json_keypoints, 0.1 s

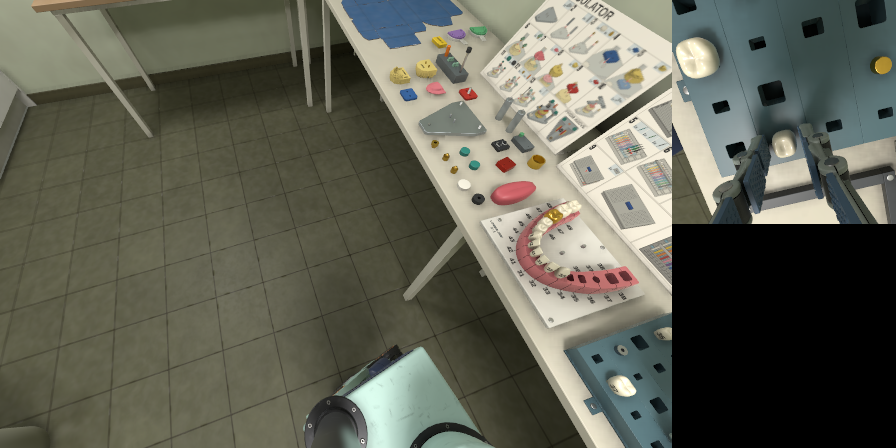R 418 -169 63, -1 0 -100, 97 -22 -1, 31. Base. Camera -48 192 615, 24 43 -87, 87 -49 0
{"arm": {"points": [419.1, -168.5, 183.2, 393.4, -162.8, 63.3, 443.4, -174.3, 63.1]}, "base": [0.0, 0.0, 0.000]}

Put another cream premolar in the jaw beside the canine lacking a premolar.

{"arm": {"points": [419.1, -169.2, 180.1, 400.6, -165.2, 60.2, 436.0, -173.3, 60.0]}, "base": [0.0, -0.2, 0.000]}
